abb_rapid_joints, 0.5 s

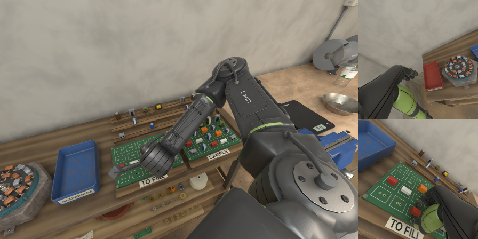R joints 93 44 -121 137 35 -88 124, 381 -175 25, 3 1 -100, 94 -35 2, 15, tips 15 26 124, 16 68 125, 7 44 65, -10 41 58, -22 41 52. L joints -10 118 27 104 104 -63 28, 462 372 329, 0 0 -100, -100 0 0, 96, tips 15 12 123, 21 -106 124, 4 -106 125, -13 -107 122, -28 -104 102. Torso joints 432. Base. Head -42 43. Camera 84 -54 544, 54 -48 -69, -66 -75 0
T_ROB_R: MoveAbsJ [92.7,43.6,-120.8,136.5,35.4,-88.2,124.2], vmax, fine, tool0;
T_ROB_R: g_MoveTo 14.5;
T_ROB_R: Set_thumb [15.4,26.3,123.8];
T_ROB_R: Set_index [15.5,67.6,125.2];
T_ROB_R: Set_middle [6.8,44.2,64.6];
T_ROB_R: Set_ring [-9.7,41.5,57.8];
T_ROB_R: Set_little [-21.9,40.6,51.9];
T_ROB_L: MoveAbsJ [-10.4,118.4,27.2,103.9,104.3,-63.3,28.3], vmax, fine, tool0;
T_ROB_L: g_MoveTo 96.0;
T_ROB_L: Set_thumb [15.0,12.0,123.1];
T_ROB_L: Set_index [21.1,-105.7,124.2];
T_ROB_L: Set_middle [4.0,-106.2,125.3];
T_ROB_L: Set_ring [-12.6,-106.9,121.5];
T_ROB_L: Set_little [-28.1,-104.4,102.2];
Set_torso [432.3];
Set_base [0.0,0.0,0.0];
Set_head [-41.5,43.3];

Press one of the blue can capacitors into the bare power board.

T_ROB_R: MoveAbsJ [99.4,53.5,-118.9,137.2,40.4,-83.6,113.6], vmax, fine, tool0;
T_ROB_R: g_MoveTo 22.1;
T_ROB_R: Set_thumb [15.4,20.5,123.7];
T_ROB_R: Set_index [14.9,72.1,125.1];
T_ROB_R: Set_middle [6.1,42.8,73.2];
T_ROB_R: Set_ring [-9.7,39.9,65.0];
T_ROB_R: Set_little [-20.9,39.4,59.5];
T_ROB_L: MoveAbsJ [-10.3,118.4,27.2,104.0,104.3,-63.3,28.3], vmax, fine, tool0;
Set_base [0.1,0.0,0.0];
